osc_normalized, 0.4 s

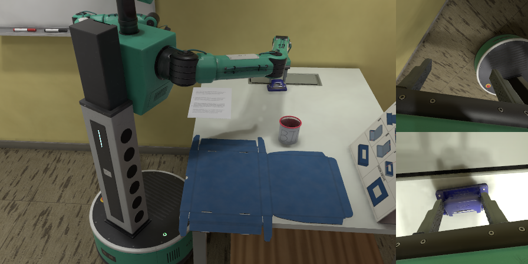R 757 -342 48, 1 -1 -100, 60 -80 1, 64. L 480 269 129, -1 0 -100, -50 -87 0, 100. Base. Camera -950 -1055 1030, 65 48 -59, 58 -82 -2

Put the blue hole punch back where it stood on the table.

[0.005, 0.003, -0.001, 0.000, 0.000, 0.000, -0.55, 0.000, 0.000, 0.000, 0.000, 0.000, 0.000, -0.82, 0.000, 0.000, 0.000]
